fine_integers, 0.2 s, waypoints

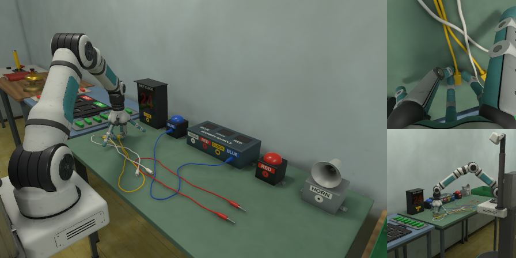R 504 412 15, 0 0 -100, -1 100 0, 15, tips 0 -4 147, 111 -36 131, 18 22 147, -10 10 147, -112 -37 130. Base. Camera -67 -646 582, 65 64 -41, 70 -71 2
50374,41165,1525,-212,31400,-29,1536,0,-435,14701,11125,-3624,13068,1810,2221,14694,-961,1024,14710,-11236,-3671,12961,0,0,0

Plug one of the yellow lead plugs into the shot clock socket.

50231,40998,1204,-226,31456,-153,1016,0,-464,14689,11248,-3677,12962,1502,2124,14651,-463,632,14719,-11210,-3686,12980,12,1,-3
